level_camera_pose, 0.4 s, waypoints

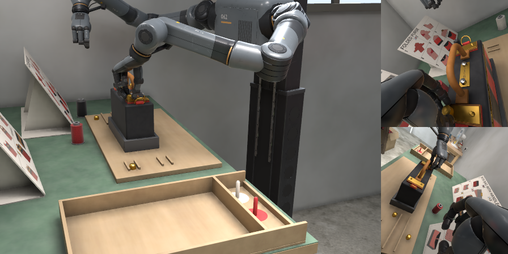R -403 236 1635, 0 100 0, 11 0 -99, 9, tips 17 29 107, 25 64 109, 6 44 75, -13 40 67. L -186 326 1276, 1 100 -1, 83 -1 -56, 15, tips 17 -32 123, 25 -64 124, 6 -62 124, -13 -41 60. Base. Camera 519, 0 32 95, 100 -1 0
R399559659500600500511500401009t500500500i500500500m500500500r500500500 L454581569501600499583499444015t500500500i500500500m500500500r500500500 B500500500

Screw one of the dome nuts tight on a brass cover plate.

R400559659500600500511500401009t500500501 L454581570500600500595500531016t500499500i500499500m500499500
